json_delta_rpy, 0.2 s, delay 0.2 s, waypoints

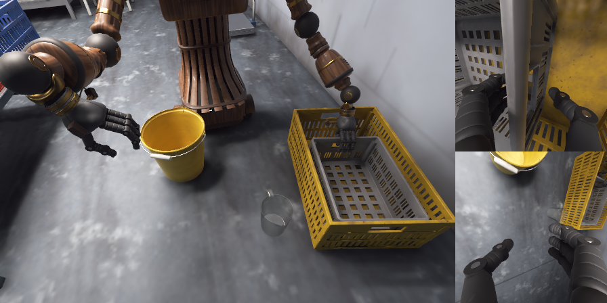R 635 -306 506, -1 40 -92, -1 92 40, 60, tips 0 -40 145, 23 38 147, 0 38 147, -23 37 146. L 478 523 126, 40 -8 -91, -89 21 -41, 59, tips 0 39 145, 23 -37 147, 0 -37 147, -23 -37 147. Camera 1089 -108 915, -66 10 -74, 21 98 -5

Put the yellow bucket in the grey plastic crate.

{"right": {"position": {"x": 0.0, "y": 0.5, "z": 0.0}, "rotation": {"roll": -0.1, "pitch": -0.1, "yaw": 0.0}, "thumb": {"thumb_x": 0.0, "thumb_y": 0.0, "thumb_z": 0.2}, "index": {"index_x": 0.0, "index_y": -0.3, "index_z": 0.1}, "middle": {"middle_x": 0.0, "middle_y": -0.3, "middle_z": 0.1}, "ring": {"ring_x": 0.0, "ring_y": -0.5, "ring_z": 0.2}}, "left": {"position": {"x": -0.8, "y": 0.4, "z": 3.8}, "thumb": {"thumb_x": 0.0, "thumb_y": -0.1, "thumb_z": 0.1}, "index": {"index_x": 0.0, "index_y": -0.3, "index_z": 0.0}, "middle": {"middle_x": 0.0, "middle_y": -0.4, "middle_z": 0.0}, "ring": {"ring_x": 0.0, "ring_y": -0.4, "ring_z": 0.0}}}
